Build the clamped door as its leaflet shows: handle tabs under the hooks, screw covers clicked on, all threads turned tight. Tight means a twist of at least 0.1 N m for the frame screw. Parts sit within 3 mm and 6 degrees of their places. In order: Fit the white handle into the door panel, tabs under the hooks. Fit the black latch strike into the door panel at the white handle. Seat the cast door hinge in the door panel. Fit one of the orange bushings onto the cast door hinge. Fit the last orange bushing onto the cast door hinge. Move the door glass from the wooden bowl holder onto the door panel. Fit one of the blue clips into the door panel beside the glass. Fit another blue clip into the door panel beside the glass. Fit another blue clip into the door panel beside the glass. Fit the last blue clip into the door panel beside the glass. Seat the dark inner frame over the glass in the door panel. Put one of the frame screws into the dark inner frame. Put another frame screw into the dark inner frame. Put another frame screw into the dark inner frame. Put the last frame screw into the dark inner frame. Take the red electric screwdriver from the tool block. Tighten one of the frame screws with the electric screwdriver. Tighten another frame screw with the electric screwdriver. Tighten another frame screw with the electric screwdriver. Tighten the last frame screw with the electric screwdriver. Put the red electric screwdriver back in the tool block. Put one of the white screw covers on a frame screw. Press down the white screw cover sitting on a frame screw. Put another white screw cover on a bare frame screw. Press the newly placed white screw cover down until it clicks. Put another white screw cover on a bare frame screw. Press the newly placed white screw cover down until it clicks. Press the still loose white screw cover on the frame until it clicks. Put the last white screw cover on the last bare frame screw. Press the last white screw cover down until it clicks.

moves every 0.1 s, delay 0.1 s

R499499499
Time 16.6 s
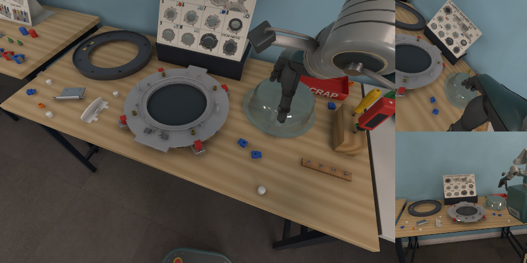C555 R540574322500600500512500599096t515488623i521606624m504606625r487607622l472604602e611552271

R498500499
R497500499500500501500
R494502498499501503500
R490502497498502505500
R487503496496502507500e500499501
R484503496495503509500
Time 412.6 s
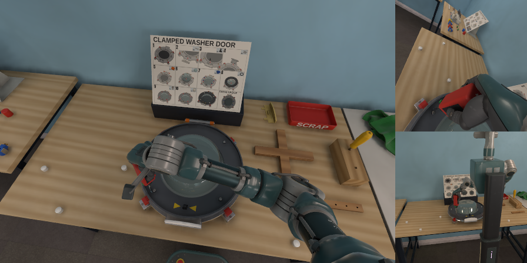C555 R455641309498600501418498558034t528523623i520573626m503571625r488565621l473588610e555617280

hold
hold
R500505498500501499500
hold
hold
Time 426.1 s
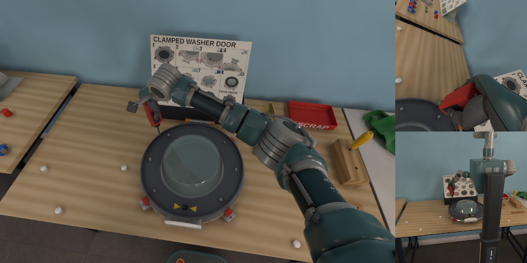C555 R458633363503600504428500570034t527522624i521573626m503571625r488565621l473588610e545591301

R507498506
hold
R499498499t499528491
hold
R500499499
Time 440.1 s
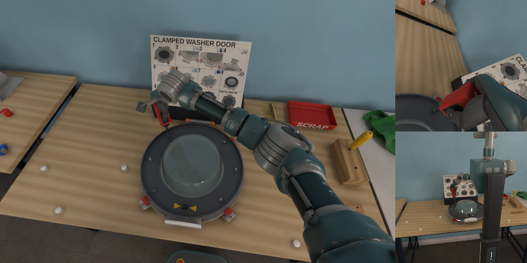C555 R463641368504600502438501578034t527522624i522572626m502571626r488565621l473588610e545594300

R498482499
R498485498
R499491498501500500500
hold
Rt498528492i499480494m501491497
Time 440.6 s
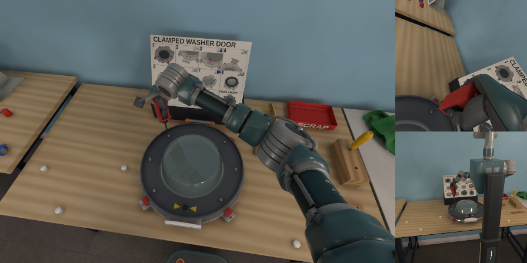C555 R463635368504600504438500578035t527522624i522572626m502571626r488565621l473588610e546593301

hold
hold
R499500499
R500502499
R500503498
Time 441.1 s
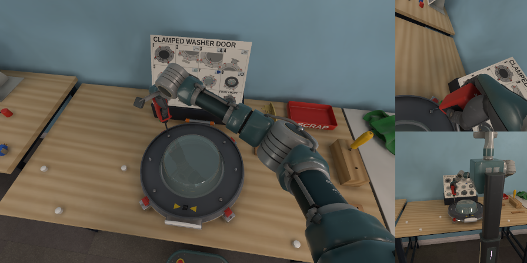C555 R463635368504600504438500578034t527522624i521572625m502571626r488565621l473588610e546593301

R500503498
hold
R500500499
hold
hold
hold
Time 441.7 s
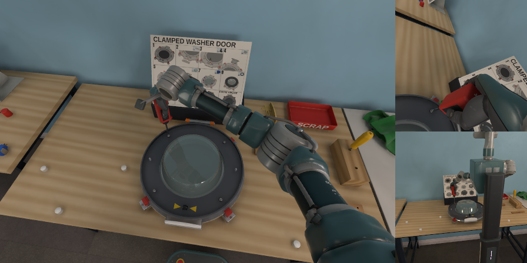C555 R463637368504600504438500578034t527522624i521572625m502571626r488565621l473588610e546593300

hold
R499499498
R499500498
hold
R500500499
hold
R500500499
R499500499t499528492
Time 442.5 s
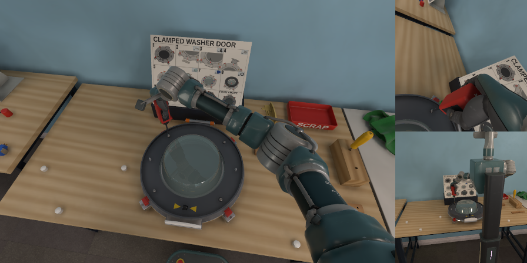C555 R463638368504600504438500578034t527522624i521572625m502571626r488565621l473588610e546594300

hold
hold
hold
R500500499
R500501499
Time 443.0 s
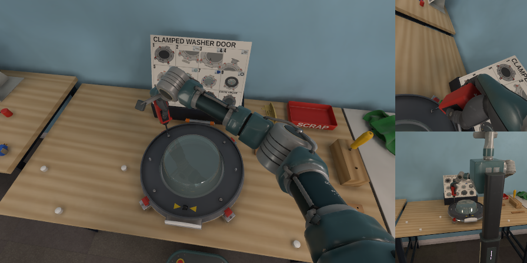C555 R463638368504600504438500578034t529522624i521572625m502570625r488565621l473588610e546594300

R500501498
R500500498
R500500499
hold
R499500499
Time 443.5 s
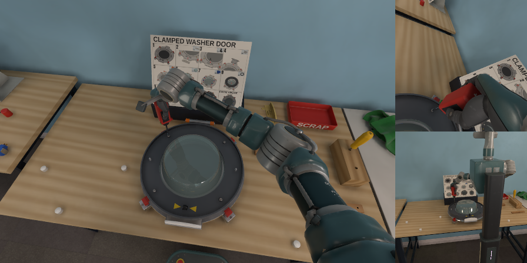C555 R464639368504600504438500578034t529522624i521572625m502570625r488565621l473588610e546594300

R499500499
R499500500
Rt496528492
R499500501
hold
hold
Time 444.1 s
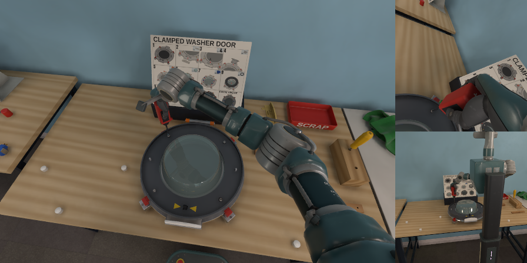C555 R463639368504600504438500578034t529522624i521572625m502570625r488565621l473588610e545594300

hold
R500501498
R500502498
R500504498
R499504498500501500500
R500505498
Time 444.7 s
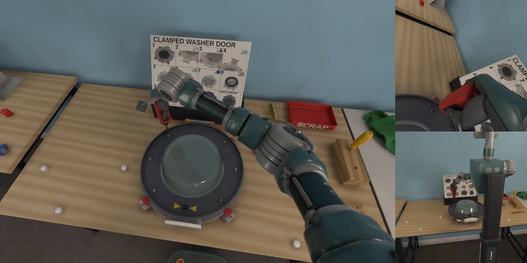C555 R463640369504600504438499578034t529522624i521572625m502570625r488565621l473588610e545594300

R500505499
hold
hold
R500505499500501499500
hold
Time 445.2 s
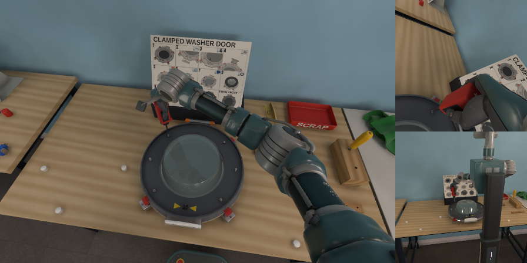C555 R463640369504600504438500579034t528522624i521572625m503570625r488565621l473588610e545595300

hold
R501505499500501500500
hold
hold
R499499499500500500500t503529491i499481495m500488496
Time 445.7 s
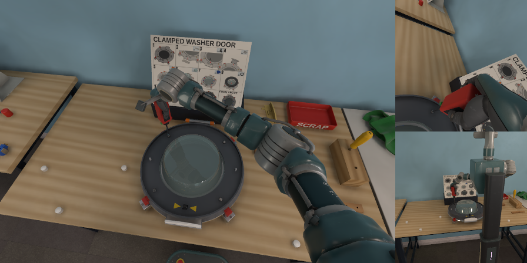C555 R463640369504600503438500579036t521521625i521572625m503573626r488565621l473588610e545595300

Rt509531490
hold
Rt516533489i498485496
hold
hold
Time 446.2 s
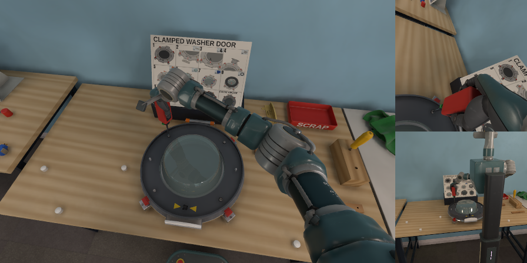C555 R463640368504600503437500578038t514519625i521570625m503575626r488565621l473588610e545594300

R500499500500499500500
R499499500500494500500
R499499500501489500500
R498499499501485500500
R498498499500484500500
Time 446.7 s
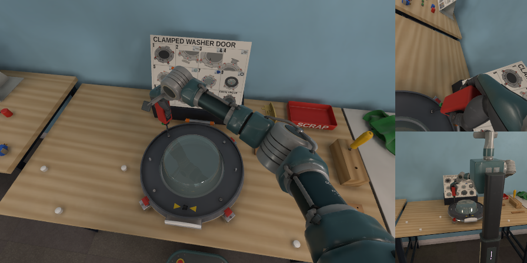C555 R463640369503600504427499568037t520520625i521571625m502573626r488565621l473588610e546594300

R497497499500484500500t510532489i499482495m500489496
R497491499500488500500
R497485499500493500500
R497480499t504530490m501492497
R497477498t491530491i501481495m503491498
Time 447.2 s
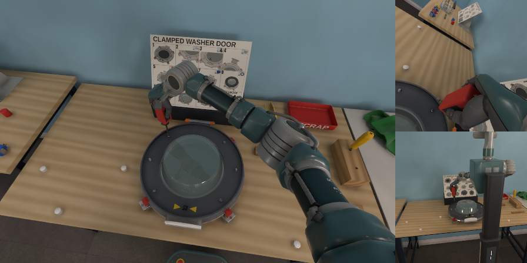C555 R463639368504600504413501550034t528522624i520572626m501571625r488565621l473588610e546591300

R498478498
hold
R502503499
R500503500499500500500t497529490m501488496
hold
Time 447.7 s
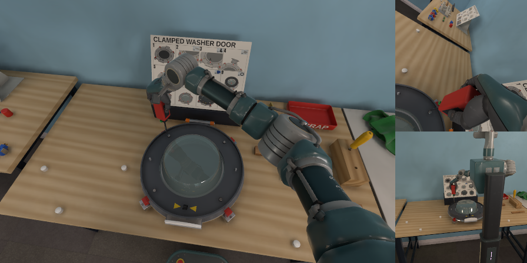C555 R462633369502600505414500551036t523522625i521572626m503573626r488565621l473588610e546589303

Rt500530490i499481495
hold
hold
Rt500530490m501489496
hold
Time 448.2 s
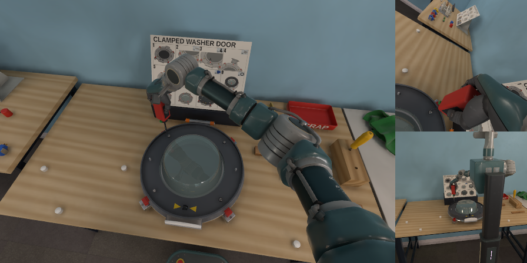C555 R462634368502600505414500550035t526522624i520572626m503572626r488565621l473588610e546590302

R500498499
R500498498
hold
hold
R503496499t498529491
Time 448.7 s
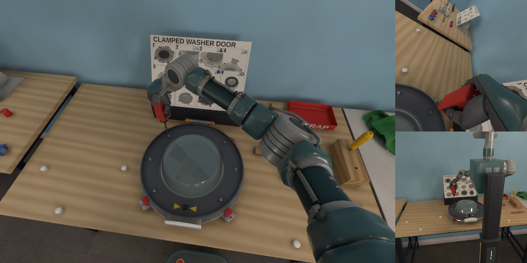C555 R463634368502600505414500550034t528522624i520572626m503571625r488565621l473588610e546590302

R510492499500501500500
R523490500500503500500
R537492501500506500500e530498496
R552495502500508500500e541499491
R563497503501509500500e546500486
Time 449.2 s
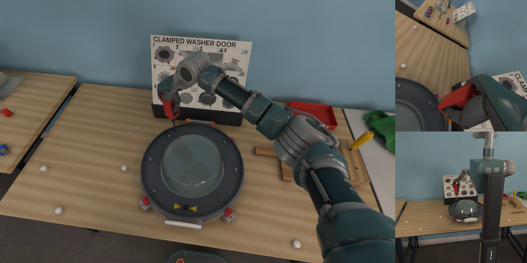C555 R474631369503600505417500555034t530522624i520572626m503571625r488565621l473588610e554589301

R568499502500510500500e546502482
R568500502500510500500t498529491m500491498e543501481
R567501501500510500500e541499479
R566501500500510499500e539497478
R566501498500510499500e537496476
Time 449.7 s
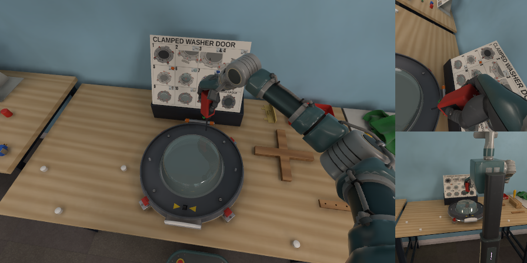C555 R510631371503600505428499569033t531523624i520572626m502570625r488565621l473588610e578590292

R567501496500510500500
R568500494500511500500
R567500493500511499500
R566500492500510499500t495527491m501493497
R566500491501510499500
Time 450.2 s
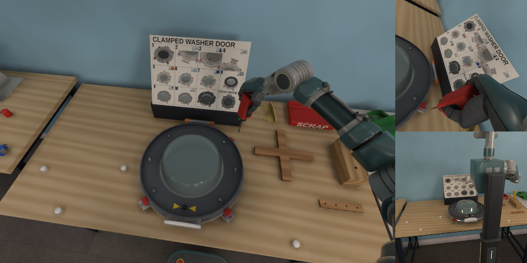C555 R545633370505600504442499582033t532523624i520573626m502570625r488565621l473588610e596588278

R566501488501511500500
R566501485500511500500e523490471
R565500483500510499500e522487471
R565499481500510499500e520487471
R564500480500510499500e517488471
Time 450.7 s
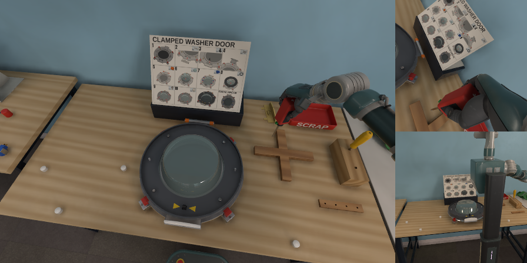C555 R580634364506600504459499591033t532523623i520573626m502570625r488565621l473588610e609583262

R564500479500511500500
R563501477500511500500t494527492
R563499476501510499500
R562500474500510499500
R561500473500510499500
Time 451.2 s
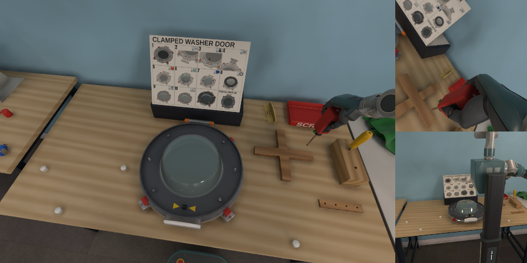C555 R615635353507600503476498597033t532523624i520573626m502570625r488565621l473588610e616577247

R561500472500511500500
R560499471500510499500
R556499472500509499500
R550499475501509499500
R538499481501507500500
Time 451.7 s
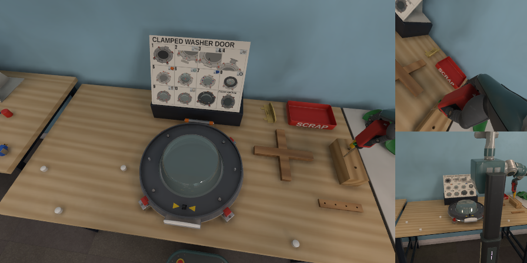C555 R646636339508600502494499600033t531523624i520573626m502570625r488565621l473588610e619572238

R525499486500505500500
R511498493
hold
hold
hold
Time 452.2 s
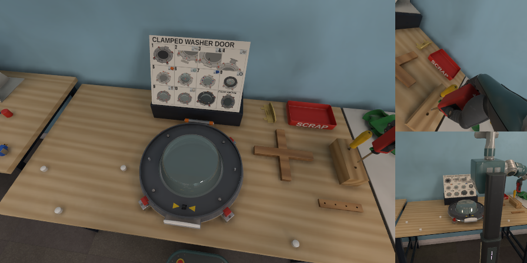C555 R656637335508600502500498600033t531523624i520573626m502570625r488565621l473588610e620572237

Rt493527491
hold
R498497499
R497497499
hold
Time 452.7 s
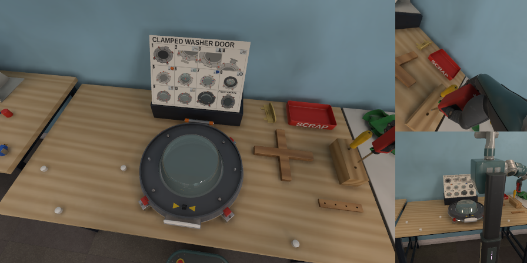C555 R656637335509600502500498600033t530523624i520573626m502570625r488565621l473588610e620572237

hold
R498497499
hold
R498498498
R498500497500499500500
R498502496500498499500
R498502495500498499500
